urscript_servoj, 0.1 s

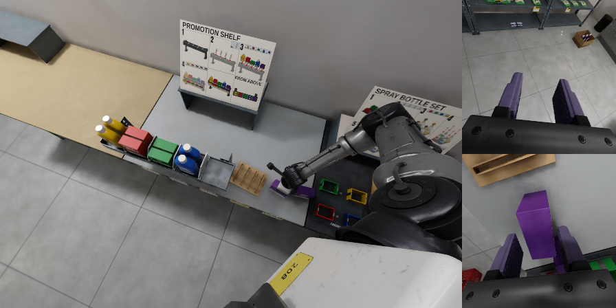R joints 23 60 -97 105 24 -45 60, 183 -339 918, 1 1 -100, 28 -96 0, 51. L joints 52 118 -105 118 8 -68 -34, 130 758 1282, 6 88 -46, 99 1 13, 44. Torso joints 677. Base. Head -40 69. Camera 203 -36 1800, 28 -23 -93, -65 -76 0
servoj([0.3957, 1.0540, -1.6843, 1.8297, 0.4107, -0.7933, 1.0510]) # right
rq_move(116) # right
servoj([0.9100, 2.0529, -1.8353, 2.0583, 0.1481, -1.1834, -0.5970]) # left
rq_move(135) # left
set_torso([0.677])
set_base([0.000, 0.000, 0.0000])
set_head([-0.7012, 1.2000])

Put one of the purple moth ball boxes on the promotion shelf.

servoj([0.3917, 1.0493, -1.6840, 1.8187, 0.4087, -0.7861, 1.0506]) # right
rq_move(75) # right
set_base([0.000, 0.000, 0.0002])
set_head([-0.6997, 1.2000])
